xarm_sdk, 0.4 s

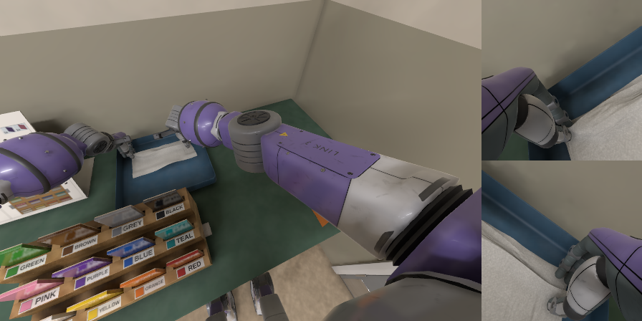R 650 89 20, 0 0 -100, 99 16 -1, 28, tips 15 25 124, 21 68 125, 4 68 125, -12 69 121. L 635 303 28, 0 0 -100, -99 -16 0, 0, tips 13 -38 125, 21 -49 125, 4 -48 125, -12 -47 121. Base. Head -15 55. Camera 141 -19 541, 56 -15 -82, -26 -97 0
right.set_servo_cartesian([650.3, 89.3, 20.4, -179.7, 0.1, 99.0])
right.set_gripper_position(249)
right.move_thumb(14.7, 25.1, 124.3)
right.move_index(20.7, 68.2, 125.0)
right.move_middle(3.8, 68.3, 125.4)
right.move_ring(-12.2, 69.0, 121.5)
left.set_servo_cartesian([634.9, 302.6, 27.8, -179.7, -0.1, -81.1])
left.set_gripper_position(0)
left.move_thumb(12.6, -38.1, 124.9)
left.move_index(20.7, -48.8, 125.1)
left.move_middle(3.9, -47.6, 125.2)
left.move_ring(-12.5, -46.9, 121.2)
base.move(0.0, 0.0, 0.0)
head.move(-15.0, 54.9)

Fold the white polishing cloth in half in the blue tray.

right.set_servo_cartesian([650.3, 89.5, 19.5, -179.7, 0.2, 99.0])
right.set_gripper_position(251)
right.move_thumb(15.6, 25.1, 124.2)
right.move_index(20.7, 68.5, 125.7)
right.move_ring(-12.8, 68.5, 121.4)
left.set_servo_cartesian([636.5, 303.2, 26.8, -179.7, -0.1, -81.1])
left.move_thumb(16.1, -52.9, 119.9)
left.move_index(20.3, -42.1, 122.3)
left.move_middle(4.1, -46.0, 123.6)
left.move_ring(-12.5, -48.9, 121.7)
head.move(-14.9, 54.9)
